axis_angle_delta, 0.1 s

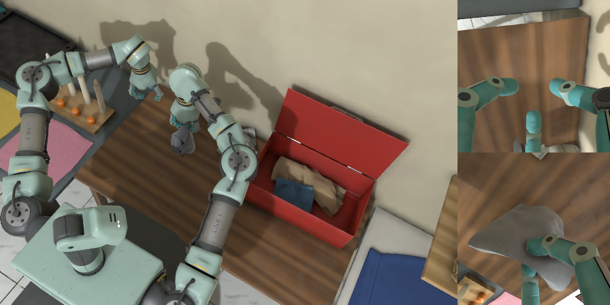R 539 79 169, 4 0 -100, -98 -19 -4, 65, tips 0 -106 133, 7 -3 140, -8 -1 141. L 607 274 137, 17 0 -98, 90 41 16, 40, tips 0 28 147, 24 -14 146, -24 -14 147. Base. Camera -84 -304 1232, 49 18 -85, 49 -87 10

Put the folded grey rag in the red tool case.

right position: 0.3 -2.1 2.8; rotation: 0.19 -0.68 -0.71 2.1; gripper: 6.4; thumb: 0.0 -0.1 0.0; index: -1.4 0.0 -0.7; middle: 1.4 -0.2 -0.8
left position: 0.0 0.0 0.0; gripper: 4.0; thumb: 0.0 0.0 0.0; index: 0.1 0.0 0.0; middle: 0.0 0.0 0.0
base: 0.0 0.0 0.0
